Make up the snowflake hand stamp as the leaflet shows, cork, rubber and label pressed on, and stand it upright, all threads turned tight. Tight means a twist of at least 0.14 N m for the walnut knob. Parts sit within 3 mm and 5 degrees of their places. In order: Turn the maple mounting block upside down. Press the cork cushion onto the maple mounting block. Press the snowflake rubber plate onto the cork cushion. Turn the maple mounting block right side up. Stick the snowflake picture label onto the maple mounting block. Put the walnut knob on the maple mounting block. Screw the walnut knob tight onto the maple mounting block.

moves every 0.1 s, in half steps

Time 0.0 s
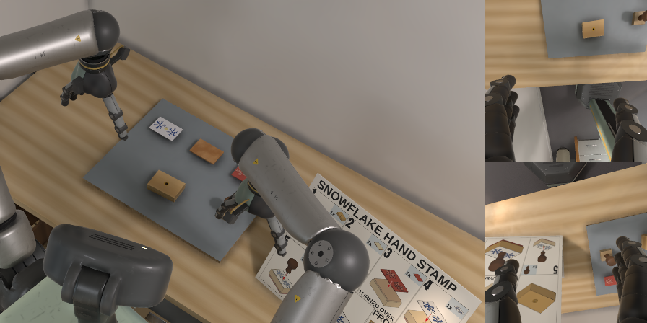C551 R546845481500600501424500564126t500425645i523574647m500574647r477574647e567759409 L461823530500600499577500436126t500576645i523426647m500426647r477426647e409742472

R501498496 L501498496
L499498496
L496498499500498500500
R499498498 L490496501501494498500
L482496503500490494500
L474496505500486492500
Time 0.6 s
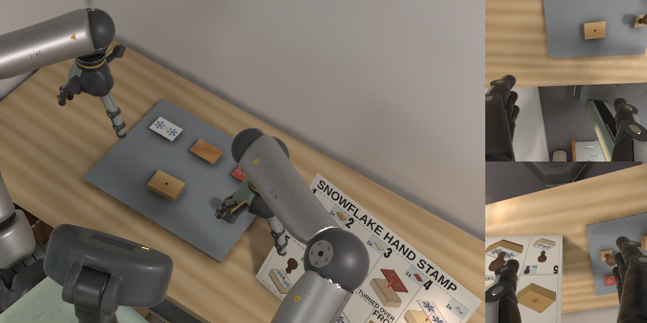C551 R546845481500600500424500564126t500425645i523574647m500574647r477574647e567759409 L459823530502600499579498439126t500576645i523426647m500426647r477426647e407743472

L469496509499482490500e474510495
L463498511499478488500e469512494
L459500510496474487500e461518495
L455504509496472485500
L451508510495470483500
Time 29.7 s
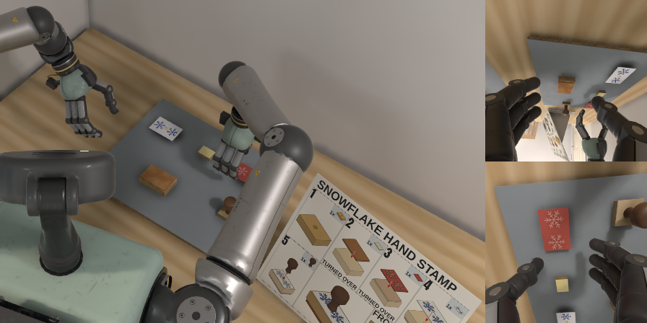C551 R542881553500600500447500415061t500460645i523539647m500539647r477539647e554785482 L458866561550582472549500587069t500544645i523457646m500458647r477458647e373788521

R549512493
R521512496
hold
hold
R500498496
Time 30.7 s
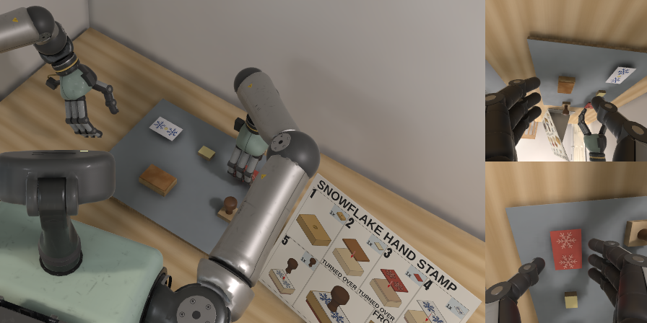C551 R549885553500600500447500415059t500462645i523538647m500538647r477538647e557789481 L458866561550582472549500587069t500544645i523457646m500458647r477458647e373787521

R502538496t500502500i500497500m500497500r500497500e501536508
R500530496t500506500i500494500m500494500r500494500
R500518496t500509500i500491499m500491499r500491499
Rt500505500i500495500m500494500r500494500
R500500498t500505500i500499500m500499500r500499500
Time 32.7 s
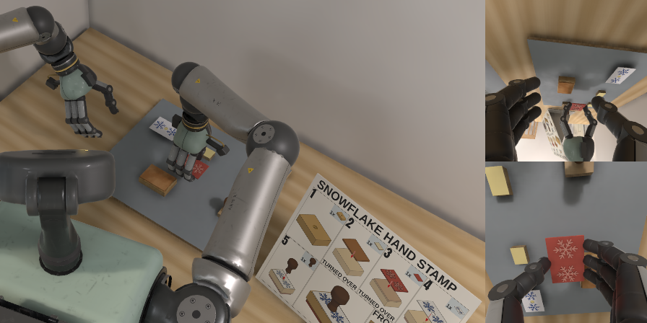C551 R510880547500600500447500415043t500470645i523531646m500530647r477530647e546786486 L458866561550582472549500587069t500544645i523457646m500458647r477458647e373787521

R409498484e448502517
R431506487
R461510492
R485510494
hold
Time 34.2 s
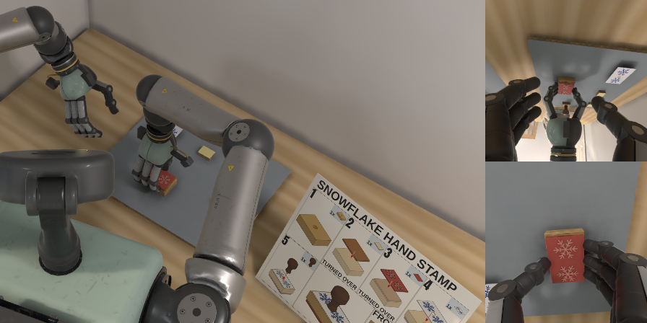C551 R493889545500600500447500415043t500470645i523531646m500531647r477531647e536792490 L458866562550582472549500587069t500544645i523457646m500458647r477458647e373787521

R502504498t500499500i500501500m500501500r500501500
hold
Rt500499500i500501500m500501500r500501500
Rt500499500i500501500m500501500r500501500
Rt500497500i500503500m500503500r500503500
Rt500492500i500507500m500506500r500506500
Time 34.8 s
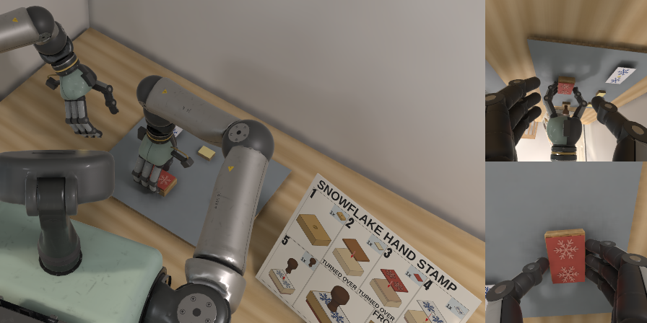C551 R494890545500600500447500415049t500467645i523534647m500534647r477534647e536792490 L458866562550582472549500587069t500544645i523457646m500458647r477458647e374788521

R500494496t500491500i500506500m500506500
R500480496t500495500i500503500m500503500r500503500
R502470500i500499500m500499500r500500499
R505472507m500499500r500499500
R511480513
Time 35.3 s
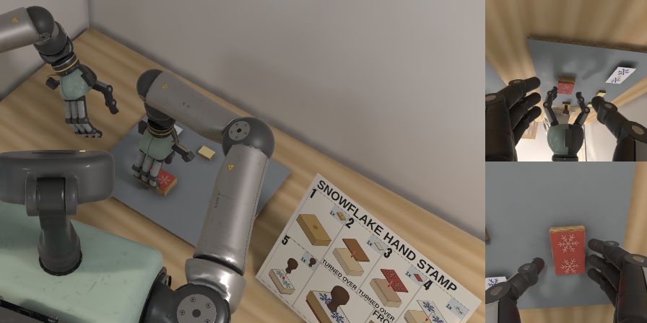C551 R494885546500600500447500415059t500461645i523537647m500537647r477537646e536790489 L458866561550582472549500587069t500544645i523457646m500458647r477458647e373787521

R518492522
R520504524
R511514513
R504520500
R500520496
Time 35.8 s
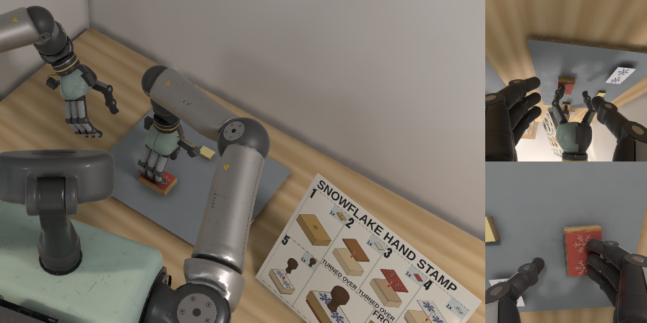C551 R497887550500600500447499415058t500461645i523537646m500537646r477536646e534792490 L458866561550582472549500587069t500544645i523457646m500458647r477458647e374787521

hold
R502500496r500501500
R508490505
R517486526
R523490533
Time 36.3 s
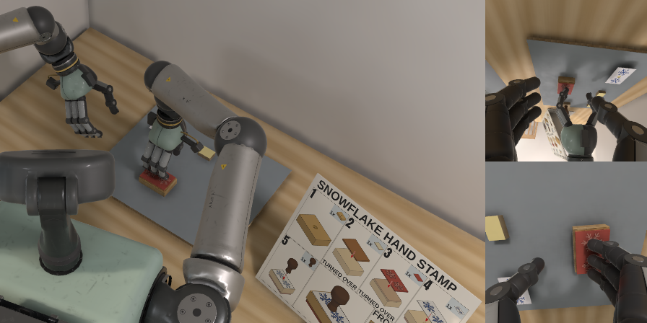C551 R499885554500600499447499415058t500461645i523537647m500537647r477537646e533792491 L458866562550582472549500587069t500544645i523457646m500458647r477458647e374788521

R514504520
R504516502
R500518496
R502516496
hold
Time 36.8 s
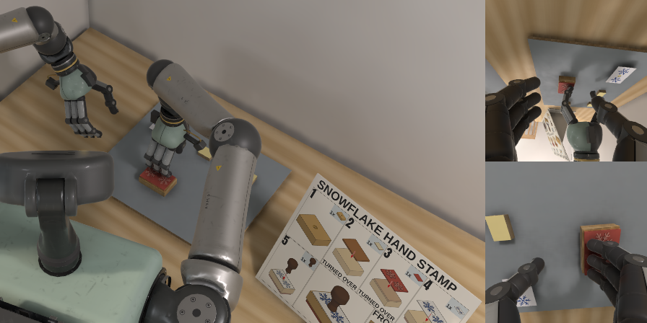C551 R500887556499600499447499415058t500461645i523536646m500536646r477536646e531793491 L458865561550582472549500587069t500544645i523457646m500458647r477458647e374787521

R502516498i500501501r500501501
hold
hold
R502502496i500501501m500501501
R502490496504502496500t500498500i500503501m500503501r500503501
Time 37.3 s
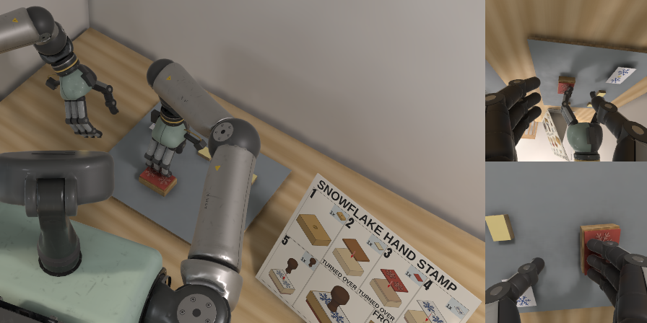C551 R500887556499600499447498415058t500461645i523537647m500537647r477537647e530794491 L458866562550582472549500587069t500544645i523457646m500458647r477458647e374788521

R501484494504510496500t500495500i500508501m500507501r500508501
R499480492502522498500t500492500i500510500m500509500r500510500
R495484485502546500500t500489500i500510499m500510499r500510499e504494498
R490490479500568500500t500488500i500510499m500510499r500510499e506492497
R489494475500586500500t500488500i500510500m500511500r500510500e506490497
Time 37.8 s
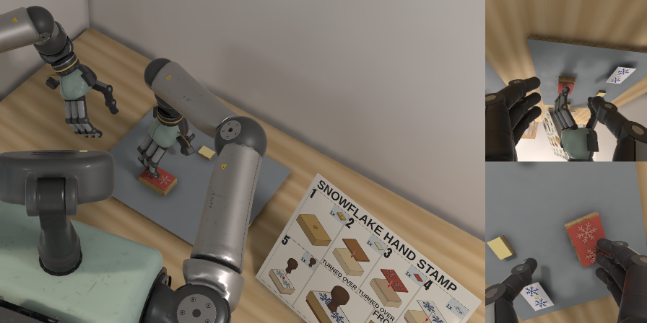C551 R498883553500600500417500444083t500449645i523550646m500550646r477550647e533791490 L458865561550582472549500587069t500544645i523457646m500458647r477458647e373788521

R489498475500594500500r500507500e506496499
R489500475500596500500m500504500e508500499
R489500475500598500500e504496498
R491500475500592500500e506500499
R491500475500586500500e506500499
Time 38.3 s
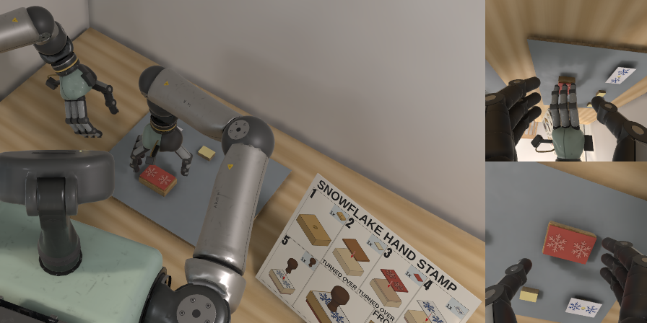C551 R495884547500600500404500527095t500443645i523555647m500556647r477555647e536789489 L458866561550582472549500587069t500544645i523457646m500458647r477458647e373788521

R492500481500566500500e502502500
R495498487500544500500e498504502
R499500492498522500500
hold
hold
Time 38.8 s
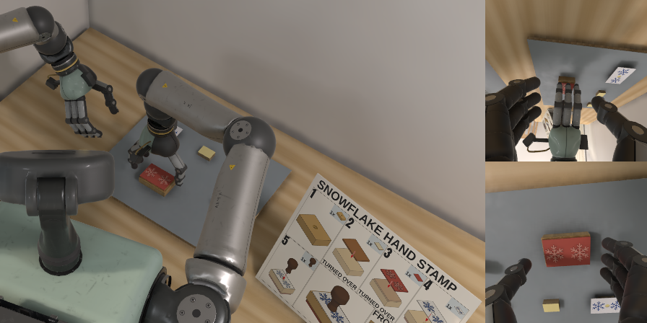C551 R494884545500600500415501553095t500443645i523556647m500556647r477555647e537789489 L458866562550582472549500587069t500544645i523457646m500458647r477458647e373788521

hold
R500506496t500503500i500498500m500497500r500498500
R498518496t500504500i500499500m500499500
R500530496t500502500m500499500r500499500
R500534496t500503500i500497500m500497500r500497500
R500530496t500505500i500493500m500493500r500494500
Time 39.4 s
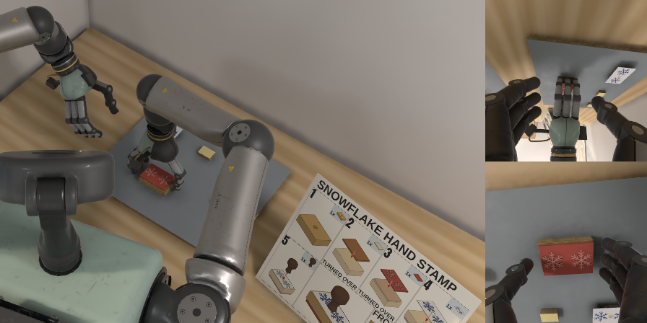C551 R494890545501600499415501553091t500445645i523554647m500554647r477554647e537793490 L458866562550582472549500587069t500544645i523457646m500458647r477458647e373788521

R500520498t500509500i500490500m500490500r500491500
Rt500509500i500489500m500489500r500489500
Rt500508500i500496500m500495500r500495500
R502498496t500506500i500495500m500495500r500495500
Rt500498500i500498500m500498500r500498500
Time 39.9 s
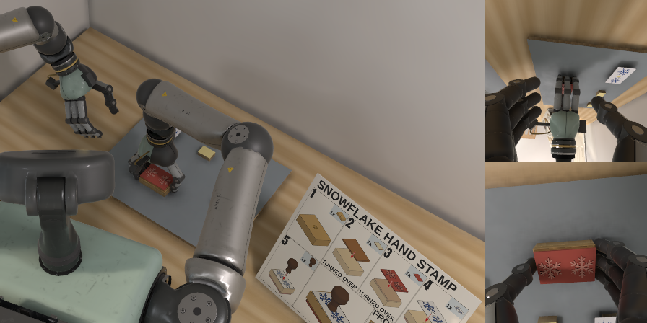C551 R494893545501600500415501553073t500453645i523544647m500544647r477544647e536795490 L458866561550582472549500587069t500544645i523457646m500458647r477458647e373788521

R502496498t500504500i500495500m500495500r500495500
R500488498502500502500t500512499i500492499m500492499r500492499
R500476498504500504500t500514499
R500460500507500511500t500518498i500490499m500490499r500490499
R498446502512500521500i500490499m500489499 L502496496498500498500
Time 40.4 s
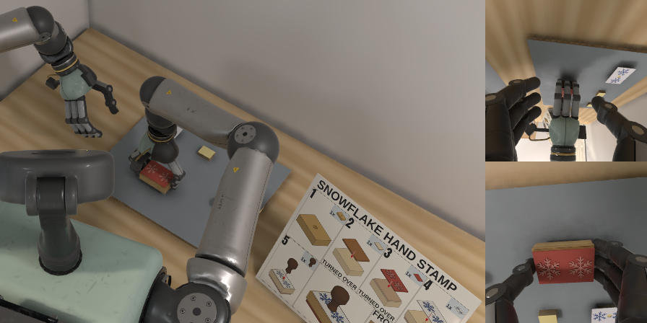C551 R493888545497600502415496553071t500453645i523542647m500542646r477542646e541793489 L458866562550582472549500587069t500544645i523457646m500458647r477458647e373788521

R494438503523502535500 L504494498495500491500
R489436507529502547500e622508447 L506492501490500481500
R489438509533500554500e623522437 L510486503479502466500
R487438511534500556500t500516499m500490500 L512480505471504453500
R485438510534500556500 L511478507467504446500
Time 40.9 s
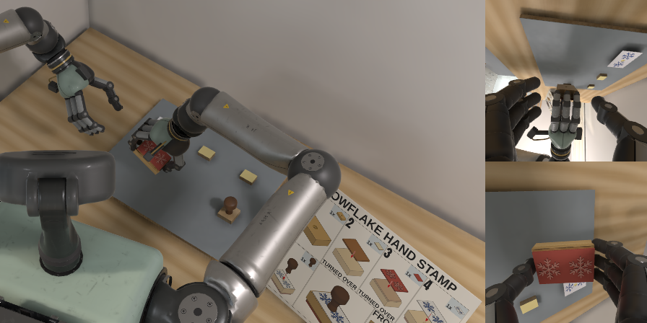C551 R490872548458586527427449546071t500453645i523542646m500542646r477542646e570795475 L460862562567563461550501587069t500544645i523457646m500458647r477458647e371796522

R485438512534500556500 L513478507466504442500
R485438512536500556500 L515478506464502438500
R485440512536500558500 L517478506464502438500
R485444510534500556500e535574455 L515478506466504442500
R487448511531500550500e520570466 L516480504467504446500
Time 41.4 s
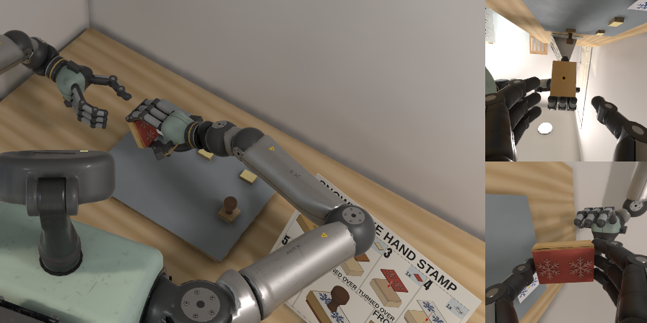C551 R485855553424543549464410523071t500453645i523541646m500541647r477541646e587814459 L465855565584507447553501584069t500544645i523458646m500458647r477458647e374820524

R491460507524500539500e508560479 L512486501474502457500
R494476503515500526500 L506490499485500472500
R496486502509500513500 L502492496492500485500
L502496496
R498498498502500502500
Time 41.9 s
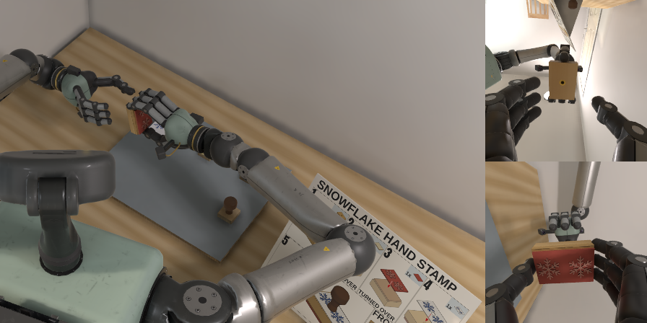C551 R483848554418521553483402511071t500453645i523541646m500541647r477541646e589823455 L466853565582480447554500584069t500544645i523458646m500458647r477458647e380832523

hold
hold
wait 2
R498498496
R496498498
R498498498
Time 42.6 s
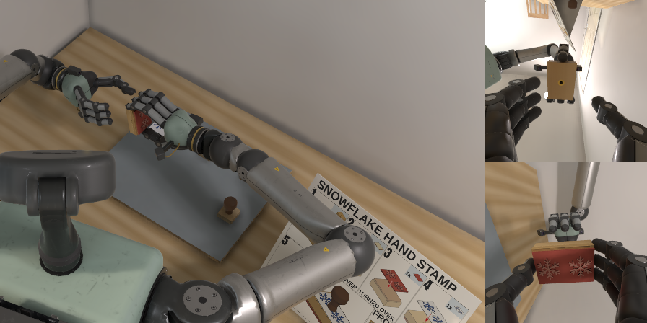C551 R483848554418520553483402511071t500453645i523541646m500541647r477541646e588824455 L466853565582480447554500584069t500544645i523458646m500458647r477458647e380832523

hold
hold
hold
L507496491
L516494482500500502500
L527492471500500504500
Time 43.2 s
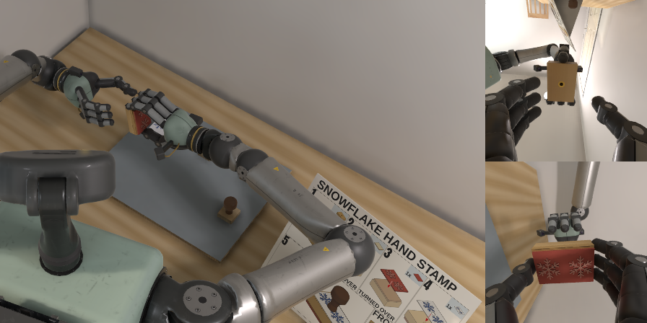C551 R483848554418520553483402511071t500453645i523541646m500541647r477541646e588824456 L468852564582481447554501584069t500544645i523458646m500458647r477458647e379832523

L536488464500500504500
L538488464500502504500
L535490470t500499500i500502501m500502500r500502500
L529494477500500502500t500495500i500505501m500505500r500505500
L516496486t500492500i500509500m500508500r500508500
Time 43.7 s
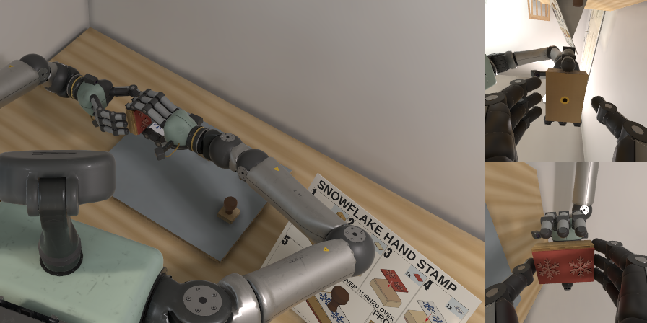C551 R483848554418520553483402511071t500453645i523541646m500541647r477541646e588824455 L477850556583483446555502584066t500543645i523459647m500459647r477460647e377835521

L507496493t500490500i500511500m500510500r500510500
Lt500489500i500505500m500506500r500506500
Lt500495500i500501500m500505500r500501500
Lt500495500m500499500
Rt500512499i500493500m500493499r500493500 Lt500494498i500505499m500504499r500504499
Rt500504500i500498500m500498500r500498500 Lt500488496i500509498m500508498r500509498
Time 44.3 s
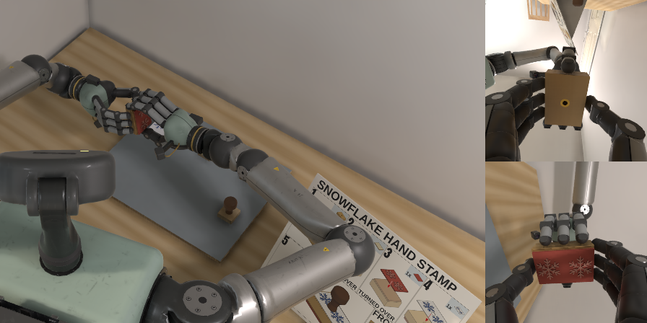C551 R483848554418520553483402511071t500452645i523542647m500541647r477541646e588824456 L478850556583483446555502584048t500532645i523466647m500466647r477466647e377836521

R500498496t500499500i500501500m500501500r500501500 Lt500484495i500512498m500511498r500511498
Li500511498
R505498494i500501500m500501500r500501500
R513496487t500499500i500501500m500501500r500501500 Li500510498
R524494480t500497500i500503500m500503500r500503500
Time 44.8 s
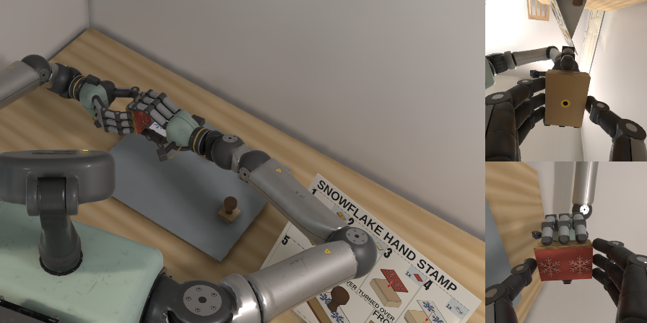C551 R485848553418520553483402511075t500450645i523543647m500543647r477543646e589823454 L478850556583483446555502584047t500532645i523468647m500467647r477467646e377836521

R541492472503494494500t500493500i500508500m500508500r500508500 L496500498502500502500
R554494467506486485500t500491500i500511500m500511500r500511500 L494504499505500507500
R560500466509472473500i500510500m500510500r500510500 L498510498512500517500
R557506470512460461500t500496500e504432502 L503520492519500530500
R557510474515452453500t500499500 L512528485526500541500
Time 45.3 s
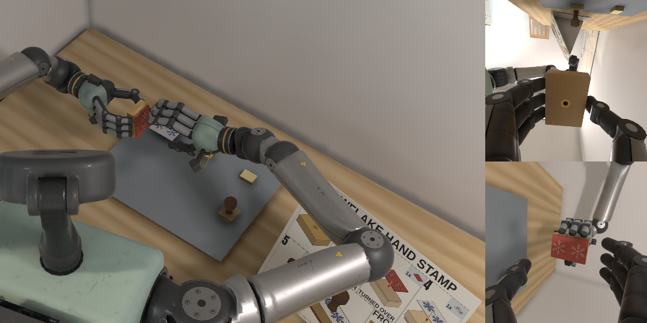C551 R499849545414536536460408496095t500442645i523555647m500555647r477555647e594814448 L478854555584502446554503584047t500532645i523468647m500467647r477467646e376829523

R555512474516448447500 L516534482533500552500e504426517
R553516471516446445500 L520536478536500556500
R553514471518446446500 L522534478536500556500
R553512471518446444500e445388542 L525534476538500556500
R553514471516446443500e436386539 L523538476538500558500
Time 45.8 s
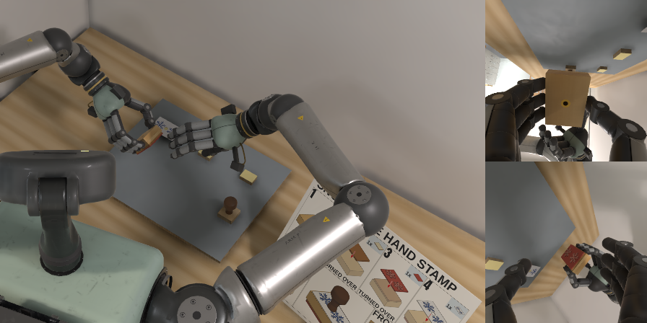C551 R514854537431572506433440456096t500442645i523556647m500556647r477556647e587790456 L484866550568559456553502585047t500532645i523468647m500468647r477467646e378810526

R553514471516446443500 L523538476536500556500
R553514471518446444500 L525538476536500556500
R551516471518446446500e433426523 L527538475536500556500
R552516469516448445500e444448520 L529538475536500556500
R550518469516448445500e456464515 L527540477537500554500
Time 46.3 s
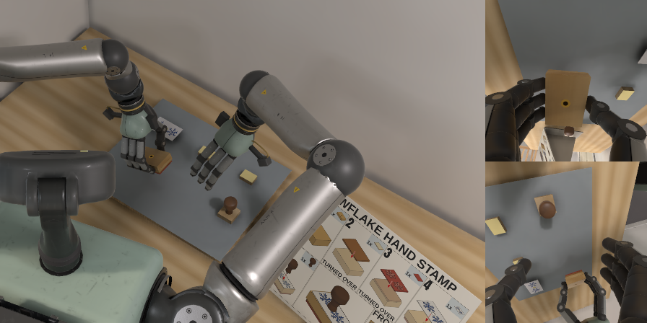C551 R529859529474596495445481419096t500442645i523556647m500556647r477556647e571768461 L490878545527595483553501585047t500532645i523468647m500468647r477467646e399796529

R543516472515452451500e471478511 L526540479533500550500
R532512479512464461500e479486508 L520544480526500541500e622474483
R522506486509476475500 L514546485519500528500e597482480
R509502491503488486500 L507542493510500515500
L502536496t500489498i500507499m500507499r500507499
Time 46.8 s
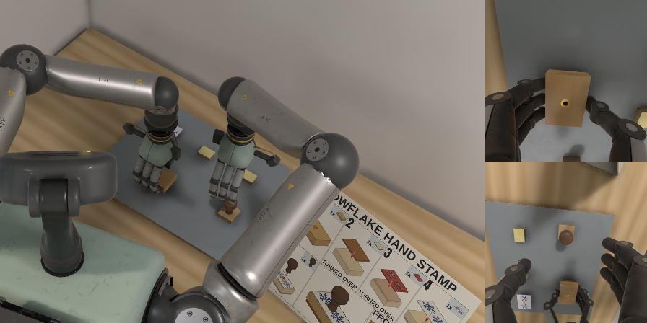C551 R536861525499600500464500407096t500442645i523556647m500556647r477556647e567763461 L493890542499600500553500585047t500532645i523468647m500467647r477467646e426790525

L498524498t500496500i500502500m500502500r500502500
L496512498t500501500i500499500m500499500r500499500
L498504498
Li500499500m500499500r500499500
Lt500500499i500499500m500499500r500499500
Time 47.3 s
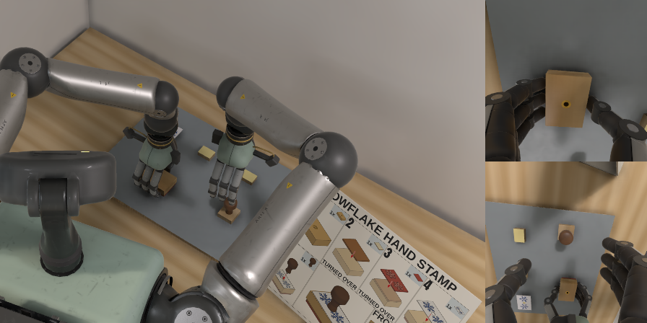C551 R536862525500600500464500407096t500442645i523556647m500556647r477556647e567763461 L493893542500600500553500585051t500534645i523466647m500466647r477466647e426792526

L498498498t500502500i500497500m500497500r500497500
Lt500508500i500494500m500494500r500493500
Lt500511500i500492500m500492500r500492500
L496496500t500508500i500494500m500494500r500495500
Lt500504500m500497500
L496498500t500501500
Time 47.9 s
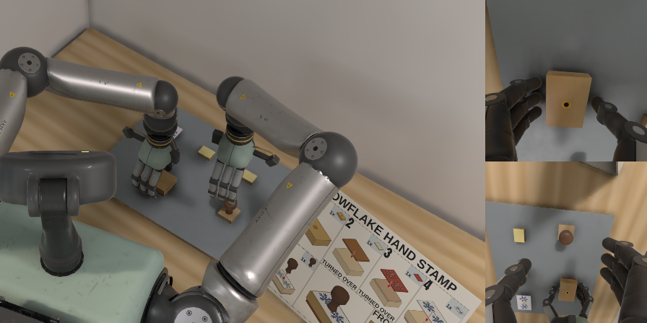C551 R536862525500600500464500407096t500442645i523556647m500556647r477556647e567763461 L493893542500600500553500585067t500544645i523458647m500458647r477459647e426792526

hold
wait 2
Rt500499500i500501500m500501500r500503500
Rt500494501i500506501m500506501r500515499
Rt500491502i500510501m500511501r500531493
Rt500488501i500513500m500514500r500533489
